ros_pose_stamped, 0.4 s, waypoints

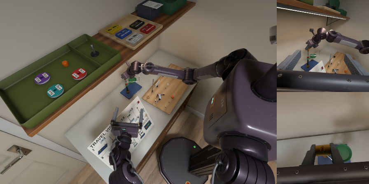R 700 -226 240, 60 -19 -78, -31 -95 -1, 34. L 478 113 421, 28 -96 -8, -96 -28 3, 110. Base. Camera 297 355 988, 26 -52 -81, -92 -39 -5
right_pose: {position: {x: 0.7002, y: -0.2263, z: 0.2404}, orientation: {x: 0.931, y: -0.148, z: 0.331, w: 0.048}}
right_gripper: {position: 0.0339}
left_pose: {position: {x: 0.4777, y: 0.1130, z: 0.4211}, orientation: {x: 0.593, y: -0.432, z: 0.538, w: 0.414}}
left_gripper: {position: 0.1100}
base: {forward: 0.0000, left: 0.0000, turn_left: 0.000}

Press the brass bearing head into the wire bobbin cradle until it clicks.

right_pose: {position: {x: 0.6990, y: -0.2272, z: 0.2198}, orientation: {x: 0.934, y: -0.147, z: 0.322, w: 0.051}}
right_gripper: {position: 0.0000}
left_pose: {position: {x: 0.4790, y: 0.1126, z: 0.4207}, orientation: {x: 0.594, y: -0.432, z: 0.538, w: 0.414}}
